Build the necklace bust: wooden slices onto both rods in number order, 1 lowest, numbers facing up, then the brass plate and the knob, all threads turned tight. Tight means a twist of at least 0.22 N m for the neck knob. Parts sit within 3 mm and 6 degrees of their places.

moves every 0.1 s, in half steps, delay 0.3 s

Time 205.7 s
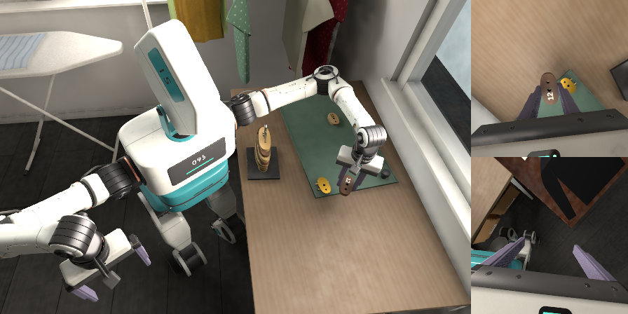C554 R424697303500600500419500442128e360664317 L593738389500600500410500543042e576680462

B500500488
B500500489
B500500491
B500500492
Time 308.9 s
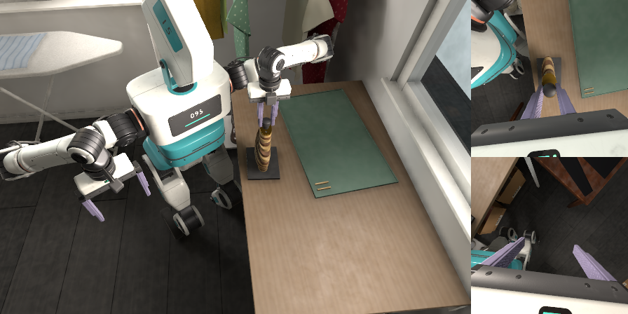C554 R418697353500600500418500443128e353664368 L523705436500600500600500497032e571666486

L500500500500494500500
L500500500500466500500
L500500500500436500500e496486514
L500500500500412500500
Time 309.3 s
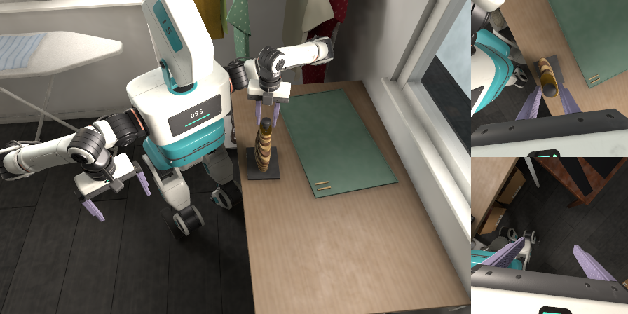C554 R418697353500600500418500443128e353664368 L523705436500600500599500485044e571666486

L500500500500398500500e492480518
L500500500499390502500
L500498500499388502500e489480519
L500500500500390500500
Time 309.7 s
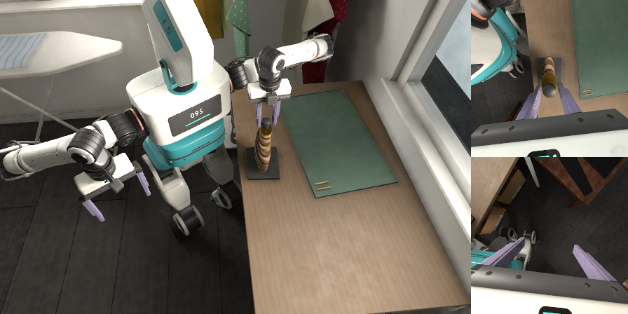C554 R418697353500600500418500443128e353664368 L523705436500600500594500535044e570663489

L500500500500390500500e488478517
L500500500500390500500
L500500500500390500500
L500500500500390500500e486480516
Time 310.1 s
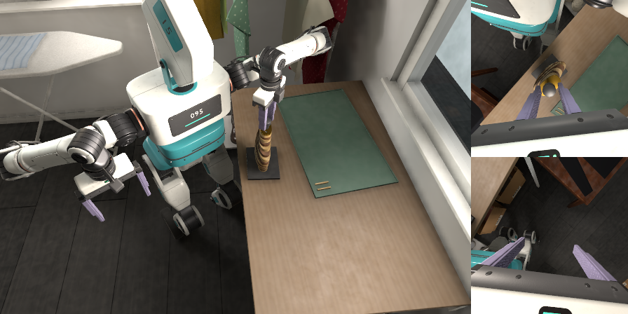C554 R418697353500600500418500443128e353664368 L523705436500600500527500596044e568659493

L500500500500390500500
L500500500498390499500e486480518
L500500500500390500500
L500500500500390500500e482476516
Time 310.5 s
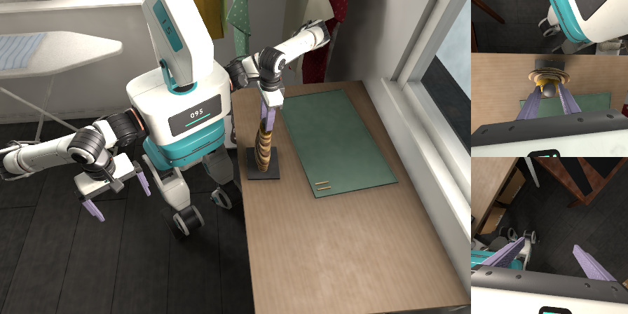C554 R418697353500600500418500443128e353664368 L523705436500600500456500590044e565654496

L500500500500390500500
L500498500500390500500
L500500500500390500500
L500500500500390500500e490488509
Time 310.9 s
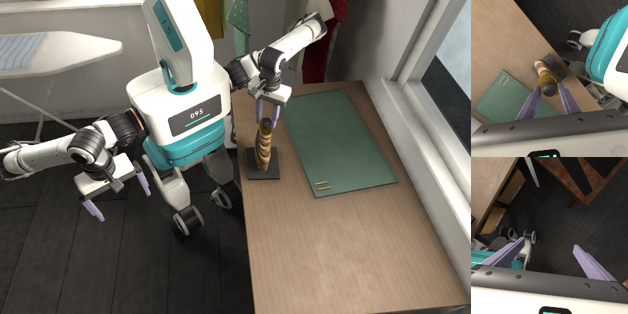C554 R418697353500600500418500443128e353664368 L523705436500600500402500518044e562650500

L500500500500390500500e497498501
L500500500500390500500e498498499
L500500500501390498500e498498499
L500500500501390498500e499500497
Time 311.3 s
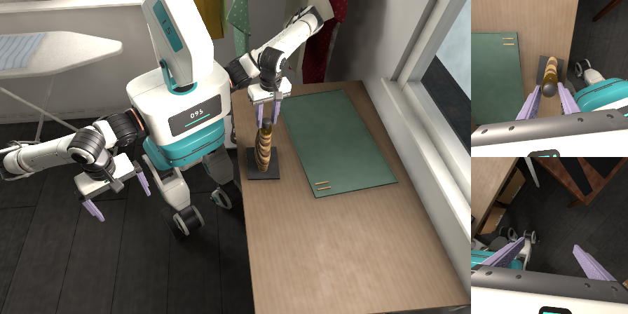C554 R418697353500600500418500443128e353664368 L523705436499600500414500448044e560648501

L500500500500390500500e501502498
L500500500500390500500e503502499
L500500500500392500500
L500500500500404500500
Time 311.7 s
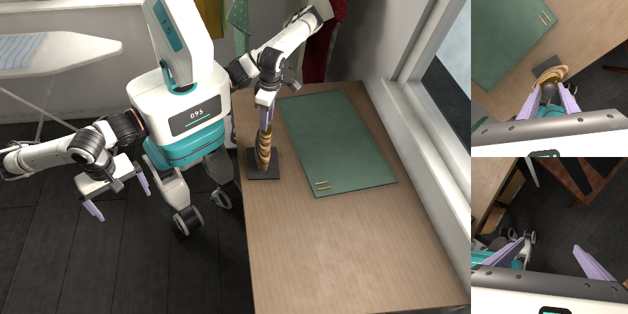C554 R418697353500600500418500443128e353664368 L523705436500600500480500402044e560648501

L500498500500420500500
L500500500500454500500
L500500500500484500500
hold
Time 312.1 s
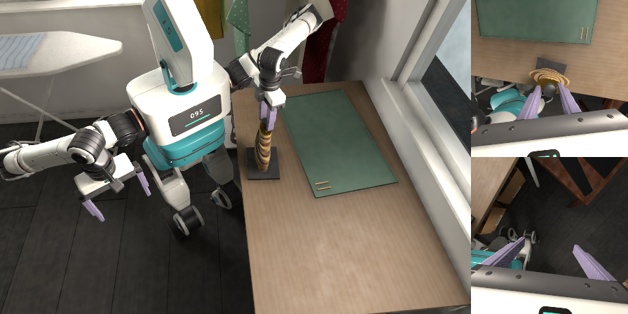C554 R418697353500600500418500443128e353664368 L523705436500600500553500415044e558646503

L500500500500502500474
hold
hold
hold
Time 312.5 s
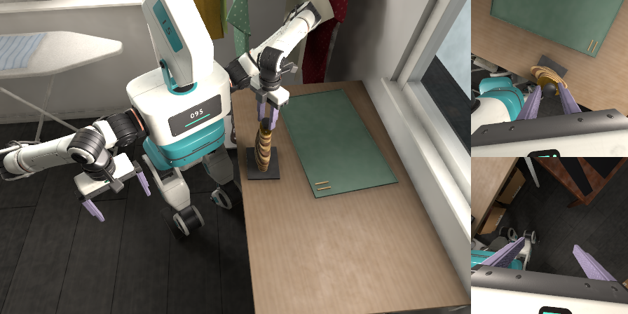C554 R418697353500600500418500443128e353664368 L523705436500600500564500423044e557645503

hold
hold
hold
hold
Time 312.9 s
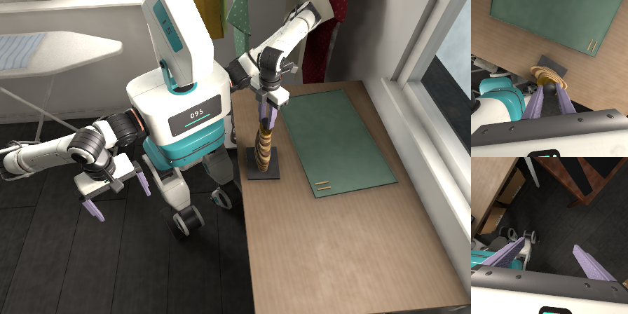C554 R418697353500600500418500443128e353664368 L523705436500600500564500423032e557645503

L500500500500530500500
L500500500500564500500
L500500500500586500500e514514489
L500500500500600500500
L500500500500606500500
L499500502500606500500
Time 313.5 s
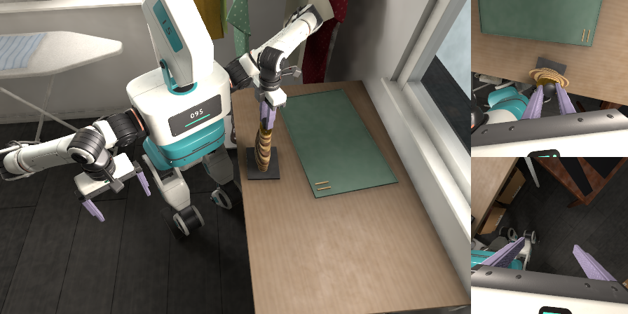C554 R418697353500600500418500443128e353664368 L523705436500600500528500404032e560648501

L499500502500606500500e513518486
L499500502500606500500
L499500502500606500500
L499500502500606500500
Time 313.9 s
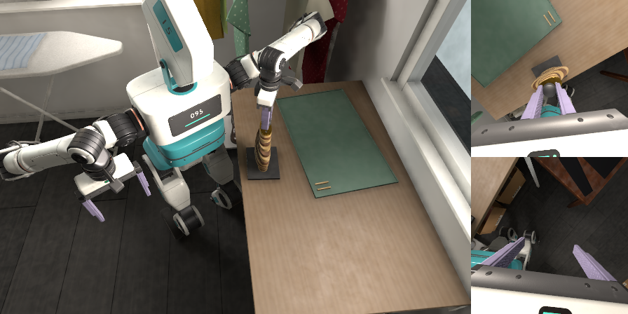C554 R418697353500600500418500443128e353664368 L523705436500600500451500413032e564652498

L499500502500606500500e510516487
L499500502500606500500
L499500502500606500500
L501500503500606500500e510518487
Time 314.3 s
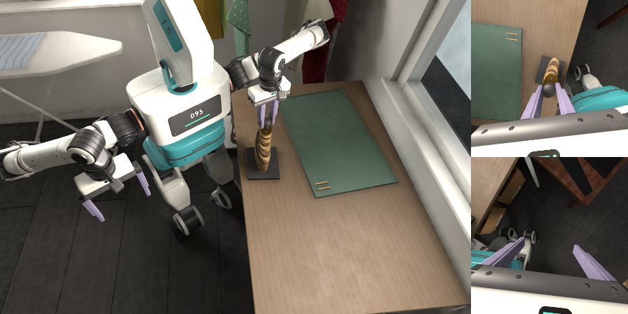C554 R418697353500600500418500443128e353664368 L523705436500600500403500474032e566657495

L501500503500606500500
L501500503500606500500
L501500503500608500500e508518488
L501500503500608500500
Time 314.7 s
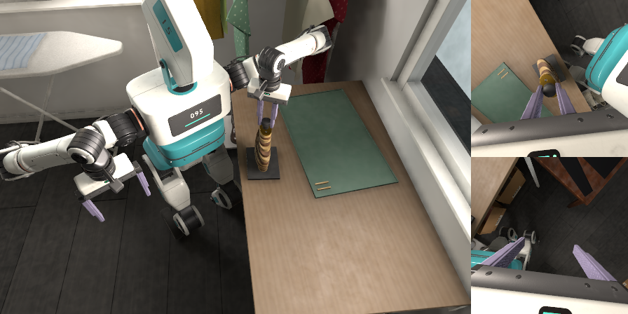C554 R418697353500600500418500443128e353664368 L523705436500600500414500551032e569661492

L502500501500606500500
L502500501500606500500e503508493
L502500501501608498500e501498503
L502500501501606498500e498494504
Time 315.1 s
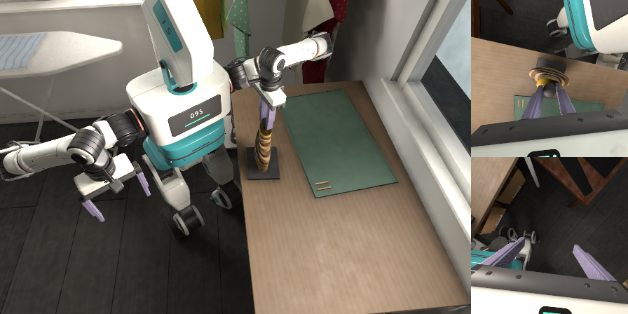C554 R418697353500600500418500443128e353664368 L523705436499600500486500599032e571665488

L502500501500594500500
L502500501500582500500e500500500
L502500501498574499500e497494503
L502500501498568499500
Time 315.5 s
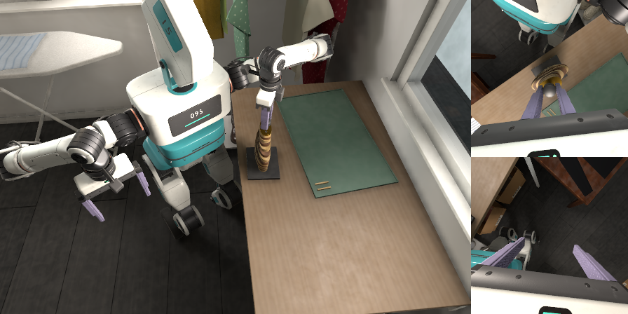C554 R418697353500600500418500443128e353664368 L523705436499600500556500583032e571665488

L502500501500562500500e501502498
L500500500500556500500e498494505
L500500500500548500500
L500500500500544500500
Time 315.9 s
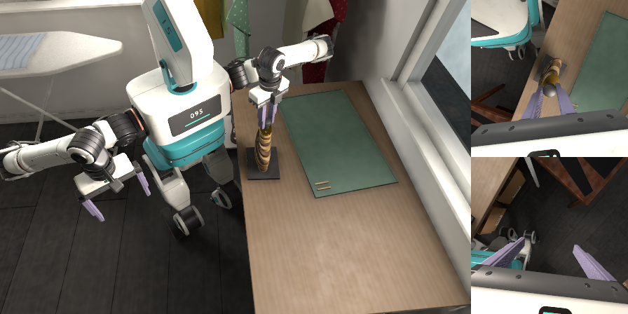C554 R418697353500600500418500443128e353664368 L523705436500600500588500547032e571665488

L500500500500538500500
L500500500500530500500e501502498
L500500500500520500500
hold
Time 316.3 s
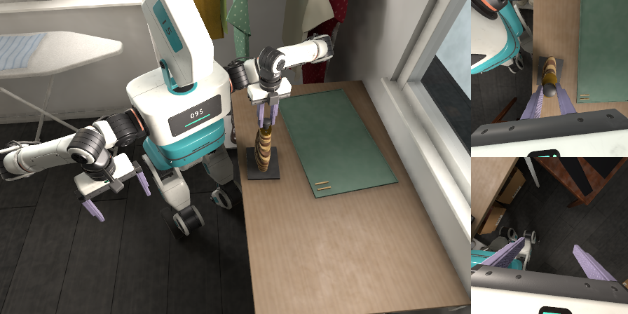C554 R418697353500600500418500443128e353664368 L523705436500600500598500521033e571666487

hold
L500500500500502500528
hold
hold
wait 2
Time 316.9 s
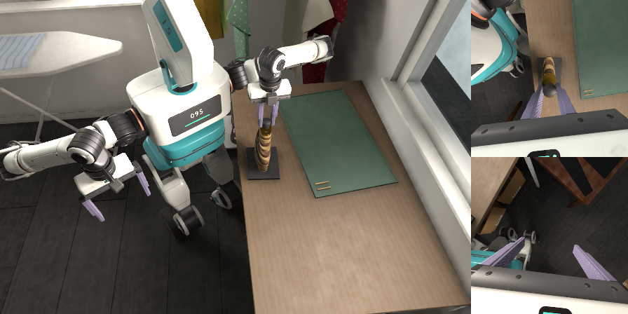C554 R418697353500600500418500443128e353664368 L523705436500600500599500516032e571666487

hold
L500498500
L500486500e495484506
L502470501e488470512
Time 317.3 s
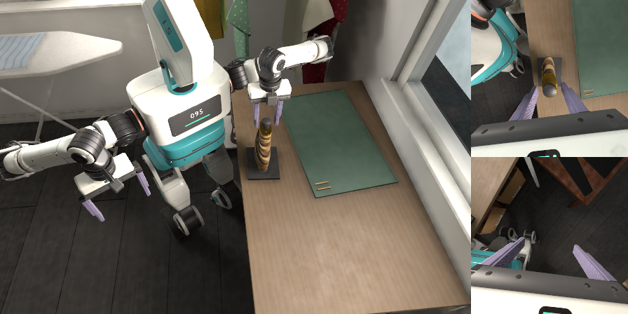C554 R418697353500600500418500443128e353664368 L523705436500600500599500515060e571666487

L509450500e481460518
L521442498e479460521
L551454494e488476527
L578472491e494492532
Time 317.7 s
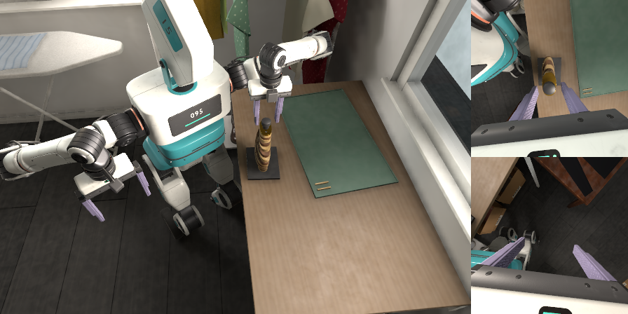C554 R418697353500600500418500443128e353664368 L524699436500600500599500515060e568660490

L594484491e501506527
L594490491e502508521
L583494491e499498517
L569494493e495492515
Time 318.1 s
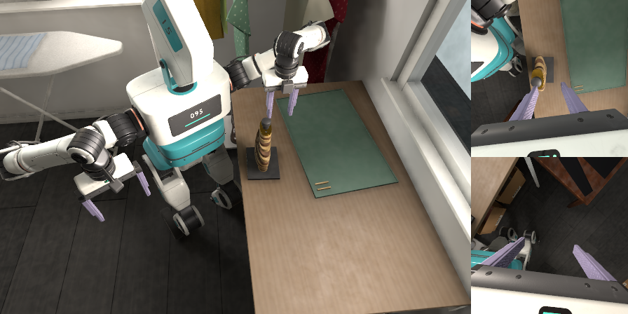C554 R418697353500600500418500443128e353664368 L539691435499600500599501515060e567658496

L548494495e496494509
L532498497e496496505
L517500497
hold
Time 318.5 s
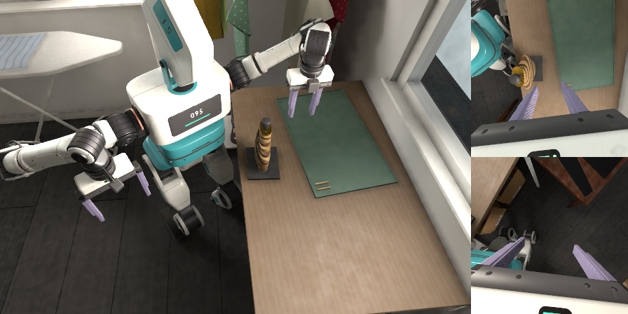C554 R418697353500600500418500443128e353664368 L553690433499600500599501515060e566657499

L500500500
hold
hold
hold
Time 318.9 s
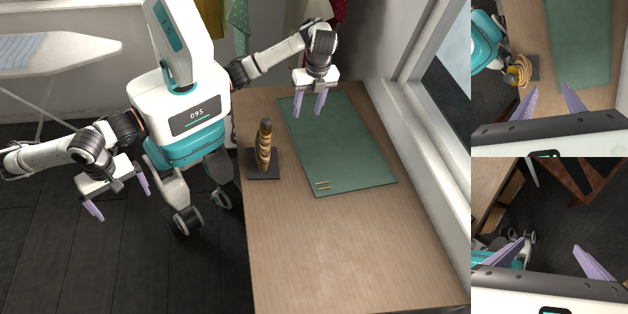C554 R418697353500600500418500443128e353664368 L556690433500600500599500515060e566657499

hold
hold
hold
hold
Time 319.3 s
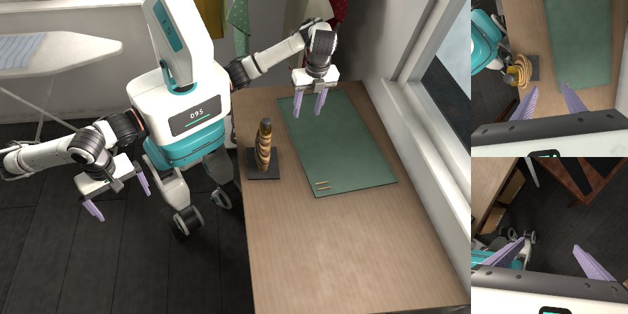C554 R418697353500600500418500443128e353664368 L556690433500600500599500515060e566657499

hold
hold
hold
hold
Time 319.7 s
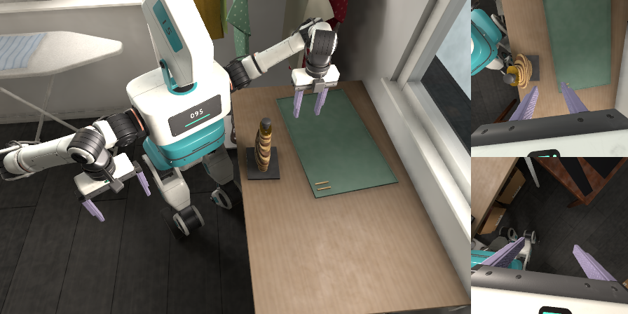C554 R418697353500600500418500443128e353664368 L556690433500600500599500515060e566657499

done
